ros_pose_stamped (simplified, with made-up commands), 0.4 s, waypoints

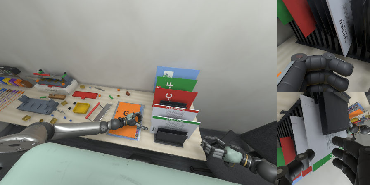R 331 -361 181, 47 80 -37, -79 57 23, 32, tips 0 -26 145, 23 24 146, 0 23 146, -23 23 146. L 461 34 101, 54 -78 -33, -84 -47 -27, 55, tips 0 94 133, 23 22 98, 0 22 98, -23 22 98. Base. Head 10 50. Camera 128 12 798, 63 11 -77, 17 -98 0
right_pose: {position: {x: 0.3309, y: -0.3610, z: 0.1808}, orientation: {x: -0.316, y: 0.764, z: 0.338, w: 0.449}}
right_gripper: {position: 0.0316}
right_thumb: {thumb_x: 0.0000, thumb_y: -0.0258, thumb_z: 0.1448}
right_index: {index_x: 0.0230, index_y: 0.0236, index_z: 0.1463}
right_middle: {middle_x: 0.0000, middle_y: 0.0234, middle_z: 0.1462}
right_ring: {ring_x: -0.0230, ring_y: 0.0233, ring_z: 0.1465}
left_pose: {position: {x: 0.4605, y: 0.0336, z: 0.1014}, orientation: {x: 0.659, y: -0.480, z: 0.547, w: 0.193}}
left_gripper: {position: 0.0547}
left_thumb: {thumb_x: 0.0000, thumb_y: 0.0941, thumb_z: 0.1330}
left_index: {index_x: 0.0230, index_y: 0.0216, index_z: 0.0976}
left_middle: {middle_x: 0.0000, middle_y: 0.0217, middle_z: 0.0978}
left_ring: {ring_x: -0.0230, ring_y: 0.0217, ring_z: 0.0978}
base: {forward: 0.0000, left: 0.0000, turn_left: 0.000}
head: {pan: 0.176, tilt: 0.872}

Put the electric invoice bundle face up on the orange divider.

right_pose: {position: {x: 0.3801, y: -0.3930, z: 0.1846}, orientation: {x: -0.438, y: 0.725, z: 0.295, w: 0.443}}
right_gripper: {position: 0.0322}
right_thumb: {thumb_x: 0.0000, thumb_y: -0.0257, thumb_z: 0.1448}
right_index: {index_x: 0.0230, index_y: 0.0237, index_z: 0.1462}
right_middle: {middle_x: 0.0000, middle_y: 0.0237, middle_z: 0.1463}
right_ring: {ring_x: -0.0230, ring_y: 0.0231, ring_z: 0.1464}
left_pose: {position: {x: 0.4607, y: 0.0337, z: 0.1016}, orientation: {x: 0.659, y: -0.480, z: 0.547, w: 0.193}}
left_gripper: {position: 0.0545}
left_thumb: {thumb_x: 0.0000, thumb_y: 0.0940, thumb_z: 0.1331}
left_index: {index_x: 0.0230, index_y: 0.0216, index_z: 0.0981}
left_middle: {middle_x: 0.0000, middle_y: 0.0217, middle_z: 0.0983}
left_ring: {ring_x: -0.0230, ring_y: 0.0217, ring_z: 0.0983}
